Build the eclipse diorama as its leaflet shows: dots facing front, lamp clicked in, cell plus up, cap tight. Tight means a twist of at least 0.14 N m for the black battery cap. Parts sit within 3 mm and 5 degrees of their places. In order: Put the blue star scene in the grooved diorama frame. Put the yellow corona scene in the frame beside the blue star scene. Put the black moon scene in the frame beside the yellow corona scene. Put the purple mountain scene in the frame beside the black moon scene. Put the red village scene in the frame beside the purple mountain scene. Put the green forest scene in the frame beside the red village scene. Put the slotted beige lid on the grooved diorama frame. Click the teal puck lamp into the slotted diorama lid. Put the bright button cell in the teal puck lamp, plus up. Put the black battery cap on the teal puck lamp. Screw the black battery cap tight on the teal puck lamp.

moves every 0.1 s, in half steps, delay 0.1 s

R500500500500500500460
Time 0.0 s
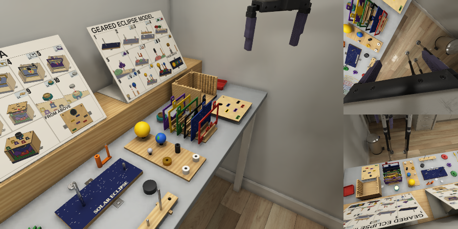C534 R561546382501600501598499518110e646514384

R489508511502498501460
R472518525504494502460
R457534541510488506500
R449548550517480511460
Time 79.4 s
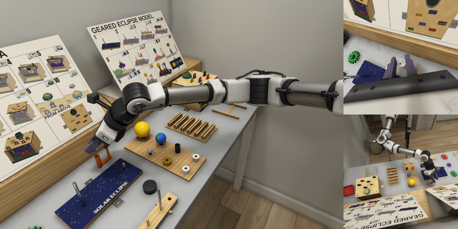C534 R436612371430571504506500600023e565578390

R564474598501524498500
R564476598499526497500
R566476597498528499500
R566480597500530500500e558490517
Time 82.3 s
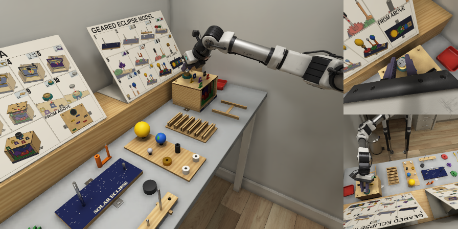C534 R513597480462571558583500555023e611571400

hold
R501502498
R503504499
R503508499
R500508500
R500508500
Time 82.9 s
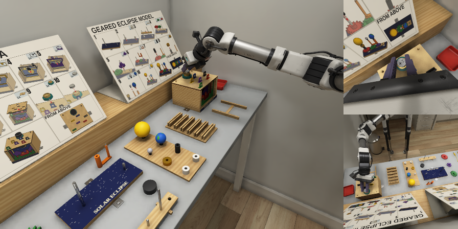C534 R513598480462571558583500555023e611571400

R500506500
R500506500
R500506500
hold
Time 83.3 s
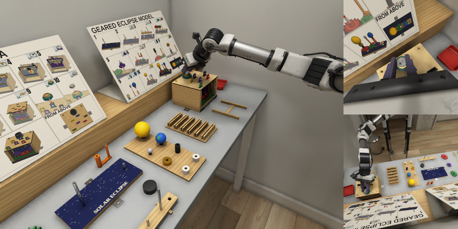C534 R513599480462571558583500555023e611572400

hold
R500502500
hold
hold
R500502500500500500533
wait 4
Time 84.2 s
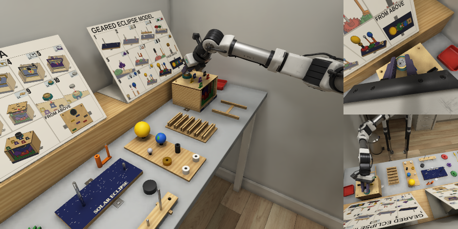C534 R513600480461571559583500555027e611572400

hold
hold
hold
R498490495
R498474484
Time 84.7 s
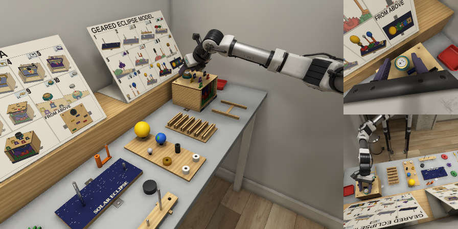C534 R513600480462571559583500555056e611573400

R493468458499498497500
R487478426497498497500
R481492399494496493500
R480498386492494492500
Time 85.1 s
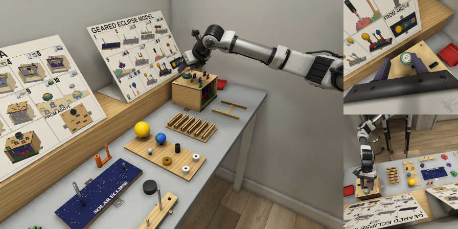C534 R512595472462572558583499556056e613571400

R478500381489492489500e501490503
R479502379487492488500
R479502379486490486500
R479502377485488485500
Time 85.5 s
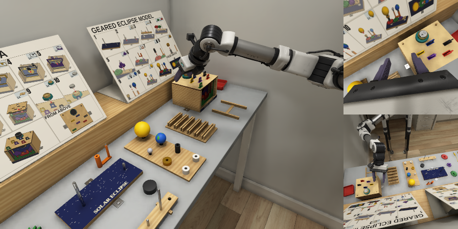C534 R508594452463577553581498559056e614570400

R479504377483488482500
R479504377482488482500
R479504377482488482500
R479502377482486482500
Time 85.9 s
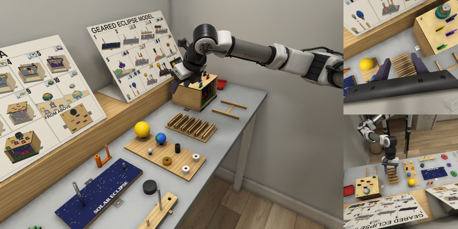C534 R504595428468585542576496565056e608568401

R482502376482486480500
R482502376482486480500e440476503
R480504375482486482500e440458503
R481502378482488482500e440440503
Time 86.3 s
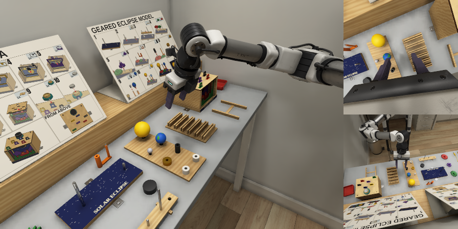C534 R500595400478594527568495573056e597565402

R481502378482488482500e434444499
R481502378482488482500e433448494
R481504378483488484500e427464487
R481502378485490485500
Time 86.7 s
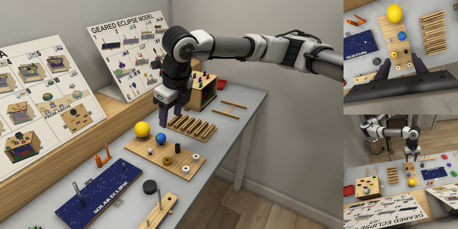C534 R496596376488598514561496579056e584554402

R484504377486490486500
R480500379487490488500e420482474
R481502384489492491500e425472471
R482504391490494492500e427480468
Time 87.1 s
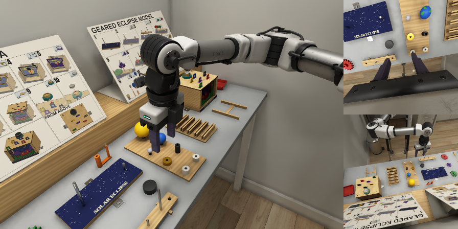C534 R493596354496600506556498583056e568550397

R485504405
R489508426
R491504453498500499500
R496502479
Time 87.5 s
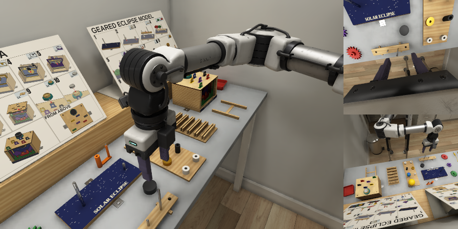C534 R489597333500600501552499585056e556548391

hold
hold
hold
B501500500
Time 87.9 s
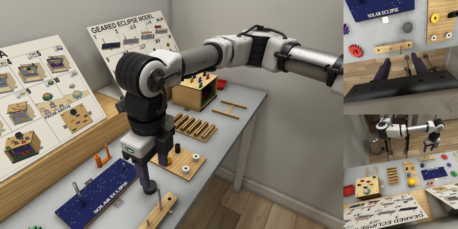C534 R488598329501600500552500585056e554548390

B509496500
B523490500
B536484500
B541483500
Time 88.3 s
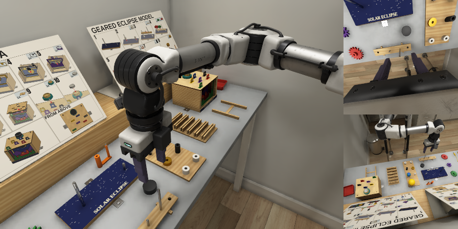C534 R486597334500600500552499585056e552548393

B535485500
B520491501
hold
hold
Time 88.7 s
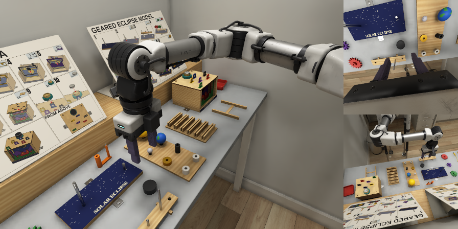C534 R481598347501600500552500585056e546548407

hold
hold
hold
hold
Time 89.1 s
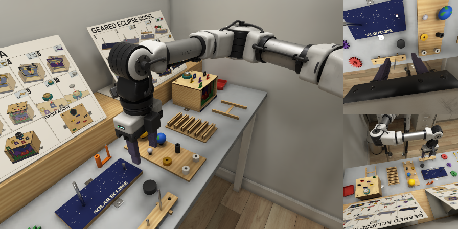C534 R481598346501600500552500585056e547548406

R500524500
R500552500
R502578501
R500586500
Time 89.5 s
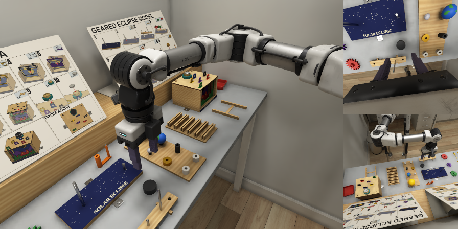C534 R481604346501600500552500585056e547550407

R500584500
R500572500
R502552501
R502534501
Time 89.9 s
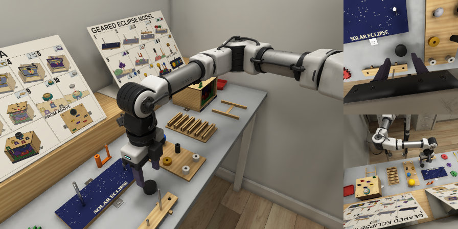C534 R481620346501600500552500585056e547558406

R499516502
hold
R500500500
hold
R500500500
hold
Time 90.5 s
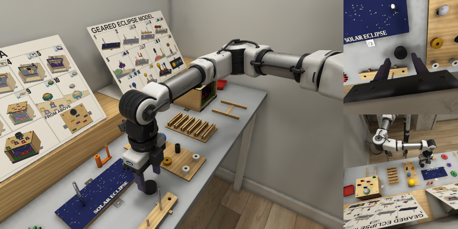C534 R481623346501600500552500585056e548560406

hold
R497514503
R496526505500502500500
R496530505
R497524501
R500520500
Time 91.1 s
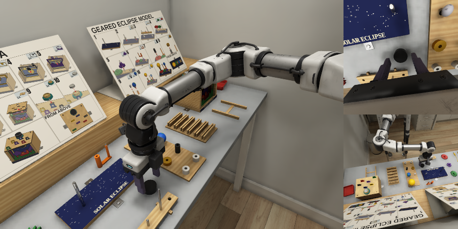C534 R481626347501600500553500585056e548562406

R500518500
hold
R500504500
hold
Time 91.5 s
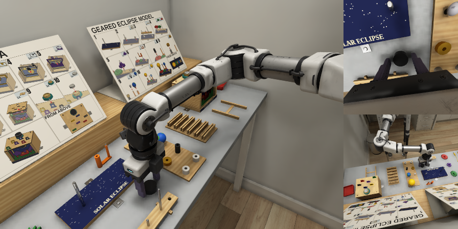C534 R481631347501600500553500585056e548563406

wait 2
R500500500500500500460
R500500500500500500460
R500500500500500500460
hold
R500500500500500500460
R500500500500500500461
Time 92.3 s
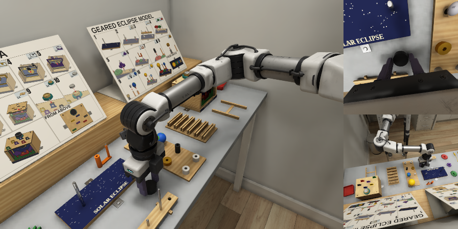C534 R481631347500600500553500585039e548563406

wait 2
R500488504
R504468512
R509452532500498500500e522484515
R515448558500492500500e544476529
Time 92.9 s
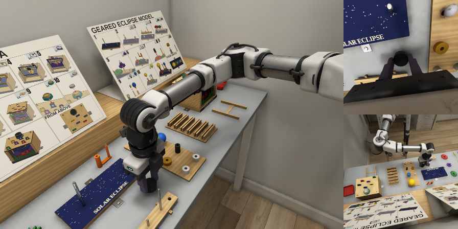C534 R481628348501600500553500585038e548562406

R521450585500486500500e563470537
R523454601500482500500e573468539
R527458607500476500500e571472532
R527462608500472500500e571478527
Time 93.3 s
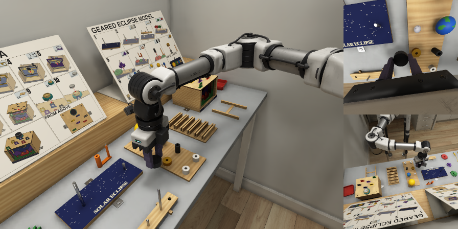C534 R485618363500600500546500589038e559557413

R528464611502468501500
R528468611500466500500
R528470611500464500500
R528472611500462500500
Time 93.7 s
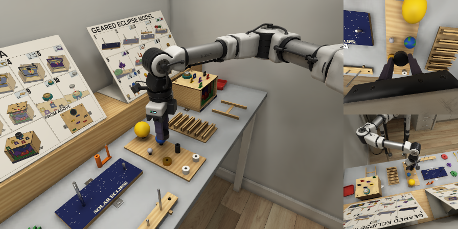C534 R491611385500600500526500597038e574552418

R528472611502460501500
R527472613502458501500
R529474614502458501500
R529476614500460500500
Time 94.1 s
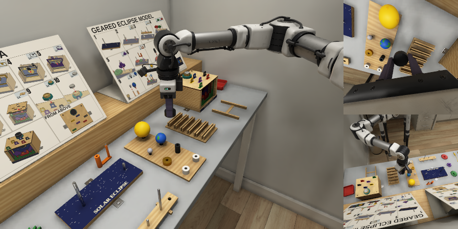C534 R496606404500600500502500600038e585548420

R529478614502460501500
R527478613502460501500
R527478613503462499500
R527480613503464499500
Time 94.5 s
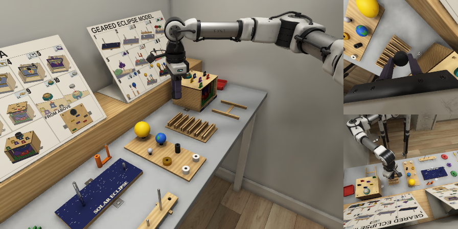C534 R502601427500600500474500597038e591546420

R529482614502466501500
R529484614502470501500
R529484614502474501500
R527488613502476501500
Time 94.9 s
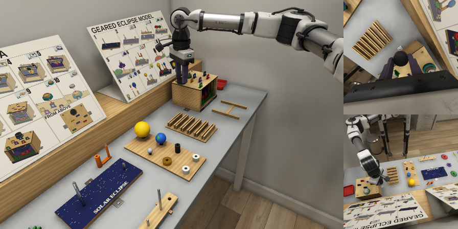C534 R508597453500600500450500586038e592543420

R524494605502482501500
R520500588503490499500
R513510562503496499500
R508518534
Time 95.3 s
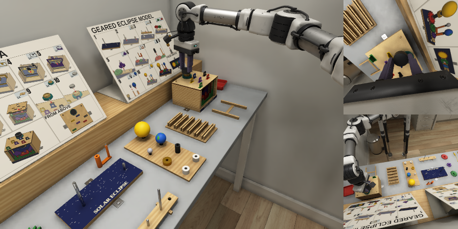C534 R514595473500600500439500579038e585542420

R502520512
hold
hold
R500500500
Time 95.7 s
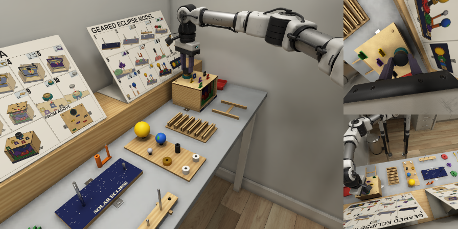C534 R515598478501600501439500579038e583544420

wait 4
R499502502
R498504504498500499500
R499506502
R500508500
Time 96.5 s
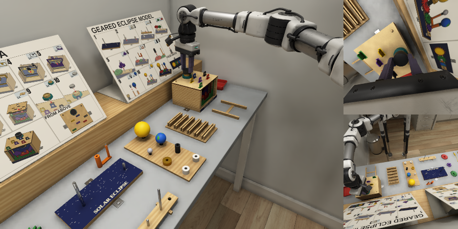C534 R515599478501600500439500579038e583544419

R500508500
R500508500
hold
hold
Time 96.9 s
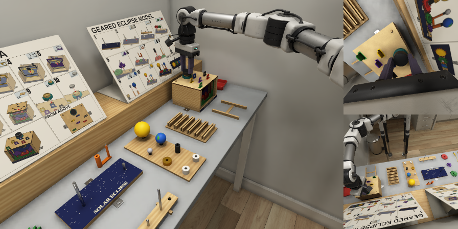C534 R514600478501600500439501579038e582545419

R502502501500526500500
R500502500500558500500
R500502500500588500500
R500502500500606500500
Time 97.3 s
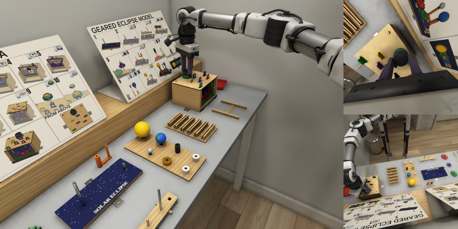C534 R514600478501600500454501589038e582544419

R502502501500616500500
R502502501500620500500e504508500
R500502500500620500500
R500502500500618500500
